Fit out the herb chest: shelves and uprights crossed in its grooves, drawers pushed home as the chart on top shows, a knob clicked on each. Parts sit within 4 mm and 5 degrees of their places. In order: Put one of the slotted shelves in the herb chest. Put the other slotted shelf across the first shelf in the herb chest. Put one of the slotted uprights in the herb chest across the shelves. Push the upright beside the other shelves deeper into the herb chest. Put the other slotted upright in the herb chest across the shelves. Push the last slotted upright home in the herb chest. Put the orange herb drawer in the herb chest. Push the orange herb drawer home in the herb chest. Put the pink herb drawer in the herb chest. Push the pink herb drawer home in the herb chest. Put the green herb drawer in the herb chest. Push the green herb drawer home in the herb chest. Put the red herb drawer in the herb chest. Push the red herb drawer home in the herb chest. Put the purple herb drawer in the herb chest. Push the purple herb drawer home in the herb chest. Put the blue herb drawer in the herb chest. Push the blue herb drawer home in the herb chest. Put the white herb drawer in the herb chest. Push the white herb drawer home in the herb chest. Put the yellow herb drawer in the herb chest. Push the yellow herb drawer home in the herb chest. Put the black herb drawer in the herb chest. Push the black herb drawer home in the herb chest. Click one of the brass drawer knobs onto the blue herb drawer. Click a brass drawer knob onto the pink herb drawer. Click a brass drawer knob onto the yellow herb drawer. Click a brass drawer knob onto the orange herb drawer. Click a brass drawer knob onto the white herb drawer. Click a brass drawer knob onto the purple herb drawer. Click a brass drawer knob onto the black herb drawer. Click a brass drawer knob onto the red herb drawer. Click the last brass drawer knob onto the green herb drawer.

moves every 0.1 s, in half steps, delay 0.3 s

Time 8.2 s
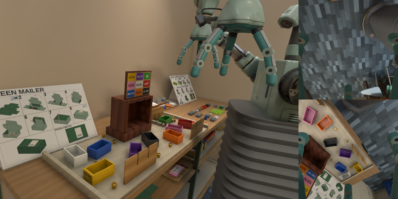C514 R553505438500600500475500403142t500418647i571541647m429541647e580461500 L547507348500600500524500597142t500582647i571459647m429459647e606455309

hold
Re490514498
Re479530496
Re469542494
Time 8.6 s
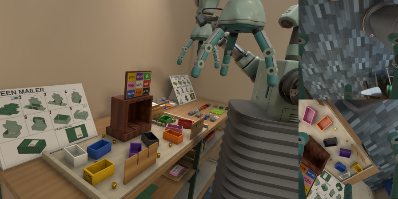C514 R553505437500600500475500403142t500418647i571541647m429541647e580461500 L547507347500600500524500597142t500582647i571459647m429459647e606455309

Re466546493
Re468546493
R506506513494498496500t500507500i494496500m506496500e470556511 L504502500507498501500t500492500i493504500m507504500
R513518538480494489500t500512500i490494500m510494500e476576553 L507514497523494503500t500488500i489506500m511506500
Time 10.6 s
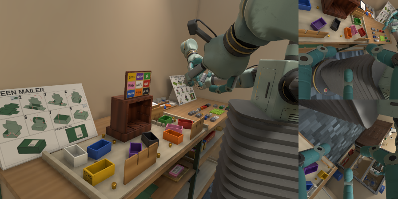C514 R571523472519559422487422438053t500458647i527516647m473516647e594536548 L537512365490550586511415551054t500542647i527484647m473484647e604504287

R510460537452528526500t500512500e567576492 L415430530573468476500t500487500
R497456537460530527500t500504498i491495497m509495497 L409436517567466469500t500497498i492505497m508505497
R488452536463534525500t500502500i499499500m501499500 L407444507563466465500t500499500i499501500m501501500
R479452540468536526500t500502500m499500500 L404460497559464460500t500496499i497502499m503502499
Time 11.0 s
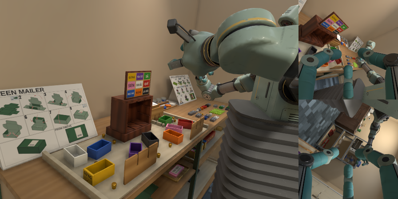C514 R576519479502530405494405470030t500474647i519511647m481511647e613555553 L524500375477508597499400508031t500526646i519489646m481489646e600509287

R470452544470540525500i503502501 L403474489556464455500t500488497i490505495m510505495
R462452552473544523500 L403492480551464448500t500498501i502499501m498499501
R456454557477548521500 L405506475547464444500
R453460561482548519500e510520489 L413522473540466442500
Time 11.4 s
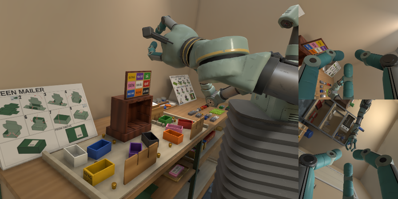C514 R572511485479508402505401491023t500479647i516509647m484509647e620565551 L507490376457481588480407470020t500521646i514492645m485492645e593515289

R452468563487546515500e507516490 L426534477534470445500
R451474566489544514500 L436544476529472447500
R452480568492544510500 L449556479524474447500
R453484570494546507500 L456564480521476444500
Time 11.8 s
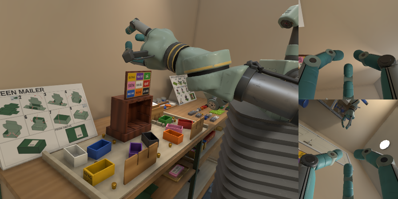C514 R563503495453492412517401500024t500480646i517510647m483510647e624569549 L490492371433477571461429441022t500520647i516491646m484491646e588520292

R450492578497550503500 L465576481519478441500
R443502596500556500500 L474596481517478431500e484484507
R437516614505562496500 L486616484515478421500
R438532625510566489500 L507632492511480414500
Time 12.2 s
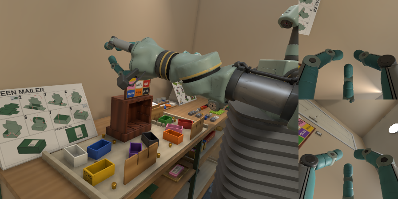C514 R554500507433485428522403500024t500480646i517510647m483510647e625571548 L479502367419492558452454426023t500520647i517491646m483490646e585516293

R444548629514566478500 L529634496508484411500
R454568626517562470500 L550630499503488411500
R464586619521556460500 L568622500501492414500
R478606607525546449500 L583610504498498418500
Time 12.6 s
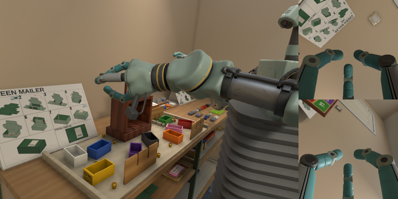C514 R542504527411490456517402489024t500480646i517510647m483510647e631570551 L477524364416526548448484416023t500520647i517491646m483490646e583514294

R492616589527534439500 L585594503497500427500
R506626566530520430500 L574572504497502440500
R520628539530502425500 L554548502496502458500
R534622511527484424500 L531524501497502475500
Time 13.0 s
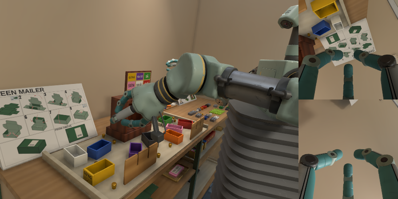C514 R536520548402517486487404475024t500480646i517510647m483510647e639563557 L489546364436563544450510414023t500520647i517490646m483490646e582514294

R544602486526466427500
R551566468531454433500
R553520456538442443500 L502498499
R550470446550434455500
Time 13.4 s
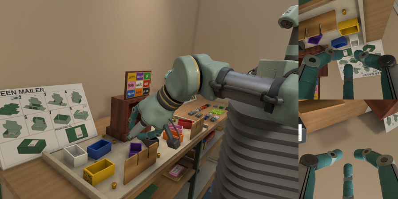C514 R539543554419558492450424459024t500480646i517510647m483510647e646549565 L498554364454577543453520414023t500520647i517490646m483490646e581513295

R548434441554426464500
R547414439557420470500
R545412440554414473500
R546416437549408473500 L502498499
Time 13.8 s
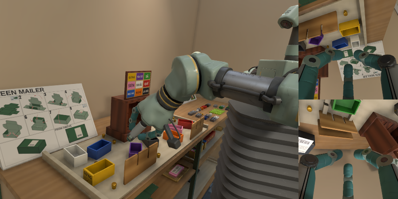C514 R548547547446583487449455427024t500480646i517510647m483510647e641534569 L498555364455578543453521414023t500520647i517490646m483490646e580513295

R548426437546404475500
R548438437539400476500
R551452438535396475500
R551470438529392476500
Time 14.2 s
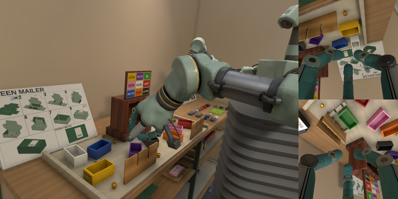C514 R556533536466594493490489401024t500480646i517510647m483510647e630518569 L498555364455578543453521414023t500520647i517490646m483490646e580513295

R550490436525390478500
R550512436520388480500
R551534438514386483500
R551556438511386486500
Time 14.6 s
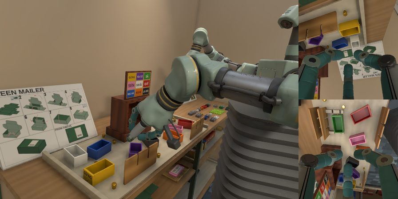C514 R565526526483599497549506413024t500480646i517510647m483510647e623504566 L498555364455578544453521414023t500520647i517490646m483490646e580513295

R552578439508388488500
R550600440507392490500
R547616444503398492500
R541630451502408495500
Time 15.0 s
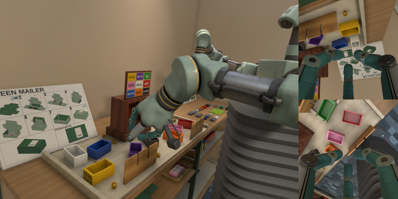C514 R573533515494600500593505463024t500480646i517510647m483510647e619500565 L498555364455578544453521414023t500520647i517490646m483490646e580513295

R536636459500424496500
R526636471499444498500
R518624481497466499500
R509604491
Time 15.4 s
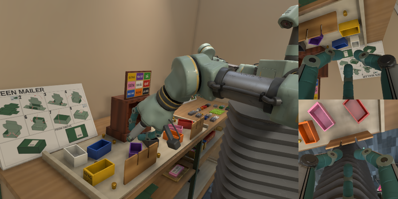C514 R580553505499600501598501522024t500480646i517510647m483510647e616508564 L498555364455578544453521414023t500520647i517490646m483490646e580513295

R505576498500494500500
R504544500
R503518501
hold
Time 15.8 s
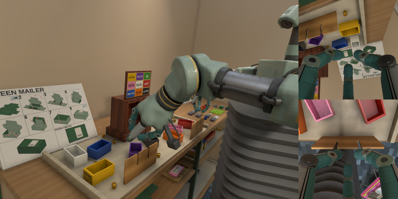C514 R583574502500600500591500541024t500480646i517510647m483510647e615520564 L498555364455578544453521414023t500520647i517490646m483490646e580513295

hold
hold
hold
R503496501 L503496501
R503494503 L505494502
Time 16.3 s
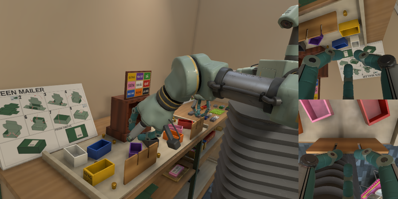C514 R583578502500600500591500542024t500480646i517510647m483510647e615524564 L498555364455578544453521414023t500520647i517490646m483490646e580513295

hold
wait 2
R503516497
R502534495
R502546495
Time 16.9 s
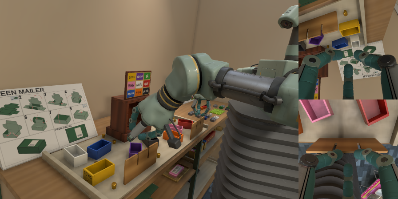C514 R583578502500600500591500542024t500480646i517510647m483510647e616523564 L498554364455578544453521414023t500520647i517490646m483490646e581513295

R504544498t500504500i496497500m504498500
R503540501498500501500t500505500i495497500m505498500
R503534501t500505500i495497500m505498500
R503522501t500505500i495497500m505497500
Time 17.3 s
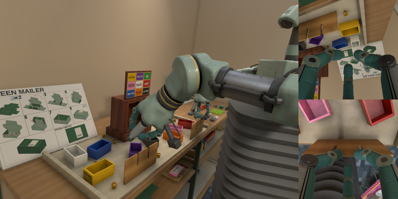C514 R583583501500600500591500542024t500480646i517510647m483510647e615526564 L498554364455578544453521414023t500520647i517490646m483490646e581513295

Rt500505500i495497500m505497500
Rt500505500i495497500m505497500
Rt500505500i499500499m500500499
Rt500506500
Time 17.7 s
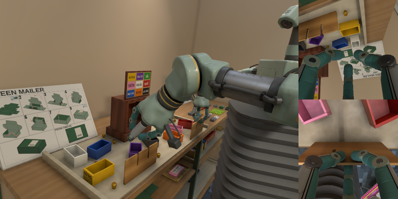C514 R583589501500600500591500542011t500486647i512507647m488507647e616530564 L498554364455578544453521414023t500520647i517490646m483490646e581513295

Rt500506499
Rt500503498i496498498m505497497
Rt500507495i489494494m513492493
Rt500512493i483490490m520488489
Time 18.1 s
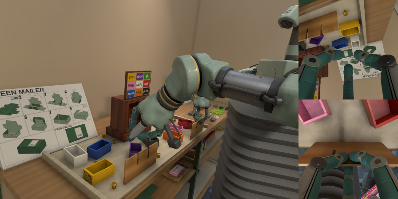C514 R583589501500600500591500542007t500491647i510506646m487508647e616530564 L498554364455578544453521414023t500520647i517490646m483490646e581513295

Rt500514492i482491489m521487487
R503486501i484493490m520487487
R503464501t500513492i484492489
R502436499m519487487
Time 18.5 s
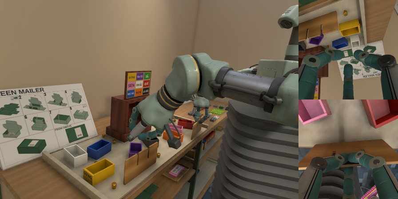C514 R583589501500600500591500542002t500493646i507502645m489507647e616530564 L498554364455578544453521414023t500520647i517490646m483490646e581513295

R498408496496502502500
R493396490485502507500
R484396479472504515500
R475414470456506520500
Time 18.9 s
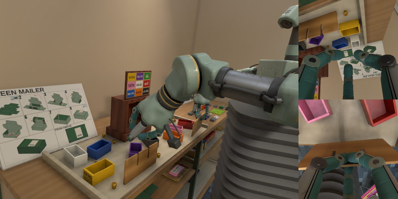C514 R583583501500600500591500542001t500493646i507502645m489507647e616527564 L498554364455578544453521414023t500520647i517490646m483490646e581513295

R467436462444508521500
R464456459437508520500
R461466458433506517500
R461470456431504513500
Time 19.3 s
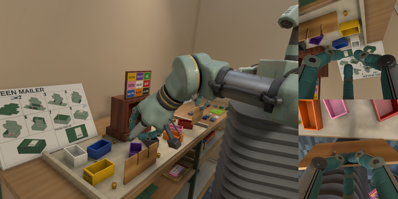C514 R580566497491598482591515538001t500493646i507502645m489507647e620522566 L498554364455578544453521414023t500520647i517490646m483490646e581513295

R461472456432504509500
R464474459434502506500
R466478465444500503500
R476484476459500501500
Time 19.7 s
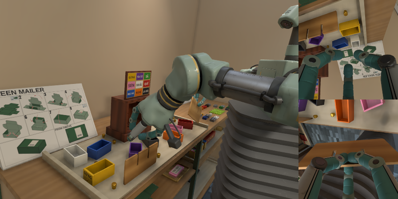C514 R573560488482583447590536525001t500493646i507502645m489507647e630528568 L498554364455578544453521414023t500520647i517490646m483490646e581513295

R487490486477500502500t500512493m519486487
hold
hold
hold
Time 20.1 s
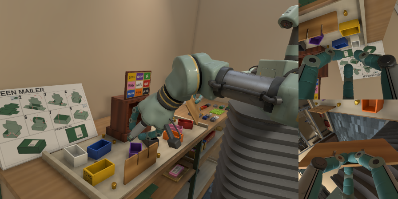C514 R567557482481562424590543512001t500493646i507502645m489507647e633535568 L498554364455578544453521414023t500520647i517490646m483490646e581513295

hold
hold
hold
R504498500
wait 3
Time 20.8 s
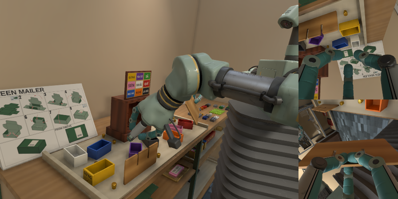C514 R567556482480561423589543511001t500493646i507502645m489507647e634536568 L498554364455578544453521414023t500520647i517490646m483490646e581513295

R502498499
Re496490502
Re498474505
Re499464507
Re501462508
Re498464505
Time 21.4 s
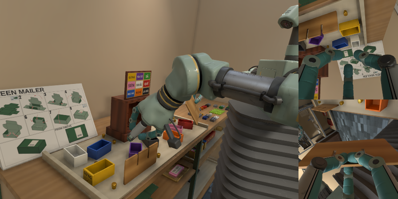C514 R567556481480561423589543511001t500493646i507502645m489507647e634536568 L498554364455578544453521414023t500520647i517490646m483490646e581513295

Re501464506
R500496496497498503500
R494490481492496510500m519485486e488492499
R487484462482492519500e482512495
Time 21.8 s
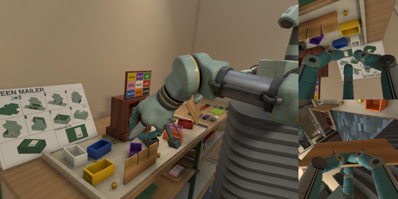C514 R567556481480561423589543511001t500493646i507502645m489507647e634529569 L498554364455578544453521414023t500520647i517490646m483490646e581513295

R477476440474490529500
R471468427466488537500
R466462421463492543500
R463456422460496547500
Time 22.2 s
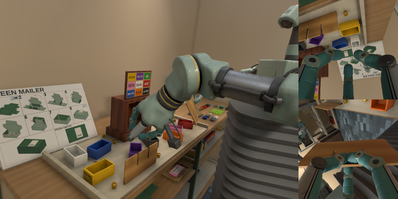C514 R565555479479556420587548511001t500493646i507502645m489506647e633527569 L498555364455578544453521414023t500520647i517490646m483490646e581513295

R460454426460502547500
R460454435461508544500
R457456443464514541500t501512494
R456460452466520537500
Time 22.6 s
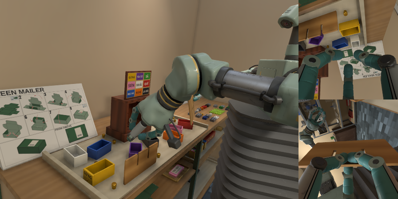C514 R559549465473533409572569504001t500493646i507502645m489506647e627536566 L498554364455578544453521414023t500520647i517490646m483490646e581513295

R455466459469524534500
R455472468473528532500
R454478475476532529500
R453484479480536524500e445468490
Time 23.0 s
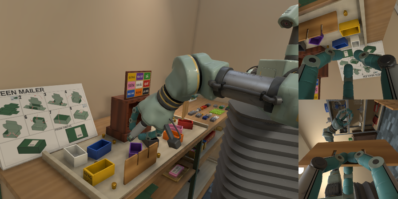C514 R551541455463505407553583483001t500493646i506502645m489506647e621549560 L498554364455578544453521414023t500520647i517490646m483490646e581513295

R454492486486540522500e437452491
R453504493490544518500e440466483
R453518499498546514500
R457526502502546510500
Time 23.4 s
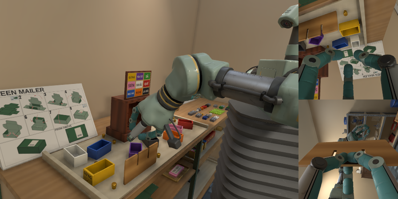C514 R542537450448484416533587463001t500493646i507502645m489506647e615552555 L498554364455578544453521414023t500520647i517490646m483490646e581513295

R462536504508548507500
R467544504512548503500
R472552506518548501500
R478556505523546498500
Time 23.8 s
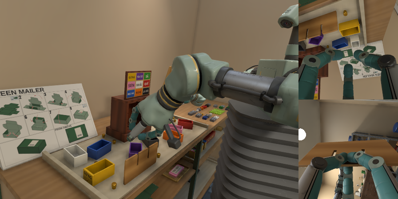C514 R533539449430476432514588454001t500493646i507502645m489506647e605549552 L498554364455578544453521414023t500520647i517490646m483490646e581513295

R485556507527542497500
R492550506526536495500e478530462
R498540505524528496500e482522471
R502528504518520496500e486514478
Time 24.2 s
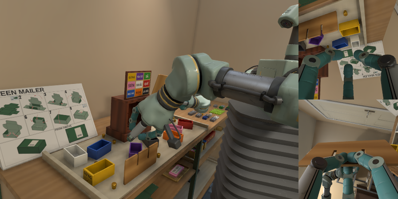C514 R527548450415480452501592460001t500493646i506502645m489506647e600555545 L498554364455578544453521414023t500520647i517490646m483490646e581513295

Re492510488
hold
hold
hold
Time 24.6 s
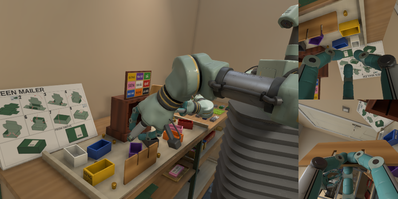C514 R526556451407489466498597475001t500493646i506502645m489506647e598560539 L498555364455578544453521414023t500520647i517490646m483490646e581513295

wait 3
R501496502
Rt501512493
hold
hold
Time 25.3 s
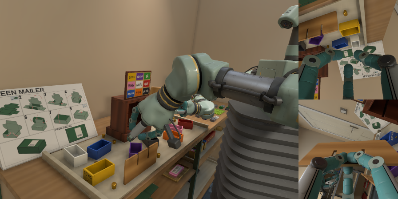C514 R526557451406490468498597476001t500492646i506502645m489506647e597561538 L498554364455578544453521414023t500520647i517490646m483490646e581513295

R522508495520512506500
R536520488543524513500t501512493m519485485
R537532490566540514500t501512493
R521536504582554511500t501512494
R498540521592568500500t501512494m519485486
R478540534596578489500t501512494
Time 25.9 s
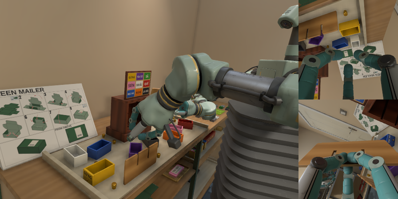C514 R528558450405490472494599486001t500493646i506502645m489506646e597563536 L498554364455578544453521414023t500520647i517490646m483490646e581513295

R466538542593582478500t501512493
R463534543589584469500t501512493
R468530536577580465500t501512493
R476524530563570465500t501512493
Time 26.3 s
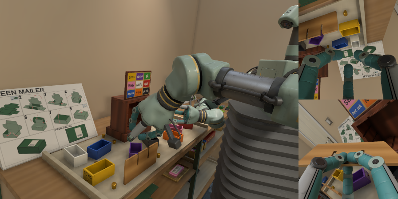C514 R528565453400495504497592539001t500492647i507501644m489505646e594574521 L498554364455578544453521414023t500520647i517490646m483490646e581513295

R476518529543550474500t501512494
R473512528525532482500t501512494
R479506522512516492500t501512494
Rt501512493
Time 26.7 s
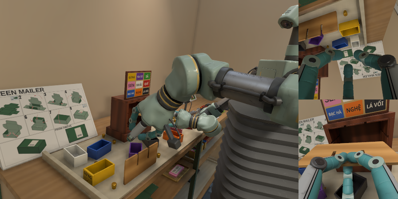C514 R523571461412500548538562569001t500492646i507501644m489505646e593583499 L498555364455578544453521414023t500520647i517490646m483490646e580513295

R498498505t501512493
Rt501512493
Rt501512493
Rt501512493m519486486
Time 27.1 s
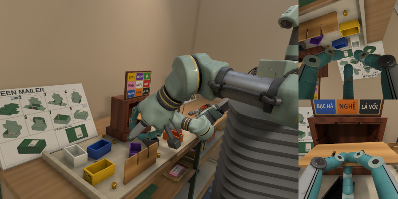C514 R519574465420501560552550569002t500492646i506501644m489505646e592584494 L498554364455578544453521414023t500520647i517490646m483490646e580513295

R499496503497496503500t501512494
R496496506493494510500t501512494e491486519
R494496507492492512500t502512494
R498496505t502512493
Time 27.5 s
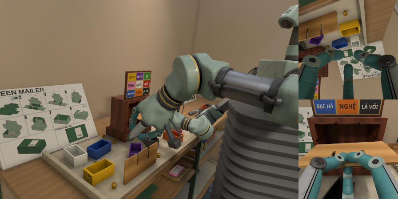C514 R519573465420501560552550569002t500492646i506501644m489505646e592583494 L498554364455578544453521414023t500520647i517490646m483490646e580513295

Rt502512493
Rt502512493
Rt502512494
Rt502512494
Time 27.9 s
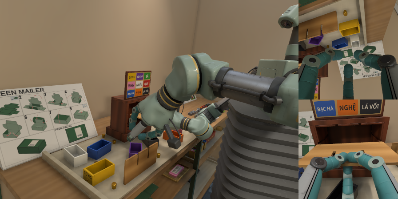C514 R518573465418498557547555569002t500492646i506501644m489505646e591582497 L498554364455578544453521414023t500520647i517490646m483490646e580513295

Rt502512494
R500498504t502512493
R495498509498500501500t502512493
R494498511t502512493
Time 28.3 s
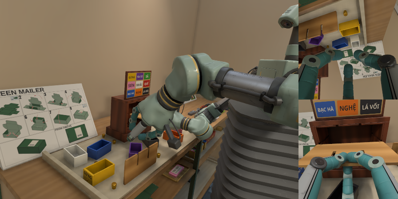C514 R518573465418498557547555569002t500492646i506501644m489505646e591582497 L498554364455578544453521414023t500520647i517490646m483490646e580513295

R492496512t502512494
R492496510t502512494
R492496510t502512494
R491498509t502512493
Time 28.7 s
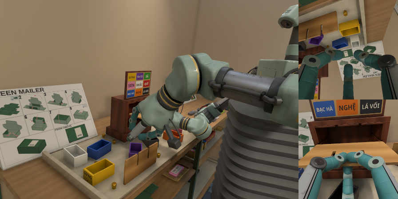C514 R517573466418499557546556569002t500492646i506501644m489505646e591581498 L498554364455578544453521414023t500520647i517490646m483490646e580513295

R492498510t502512493
R492498510t502512493
R493496510t502512494
R496496506t502512494
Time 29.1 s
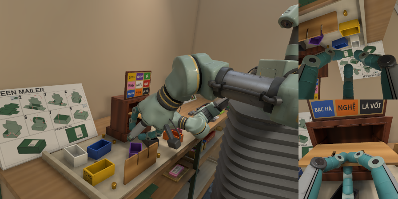C514 R515573468418499557547556569002t500492646i506501644m489505646e590580499 L498554364455578544453521414023t500520647i517490646m483490646e580513295

Rt502512494
Rt502512493
Rt502512493
Rt502512493
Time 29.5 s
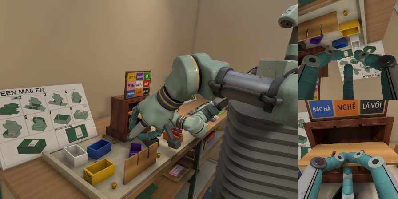C514 R513573469418499557547556569002t500492646i506501644m489505646e589579500 L498554364455578544453521414023t500520647i517490646m483490646e580513295

Rt502512494
R491498509t502512494
R475498522t502512494
R457498535t502513493
R445498544t502513493
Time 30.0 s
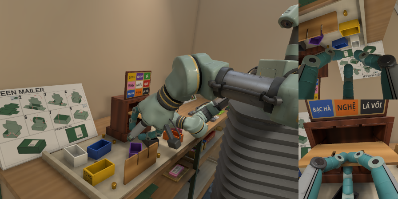C514 R513573469418499557546556569002t500492646i506501644m489505646e589579500 L498554364455578544453521414023t500520647i517490646m483490646e581513295

R442496546t502512493
R442498546t502512493
R448498541t502512493
R459496536t502512493
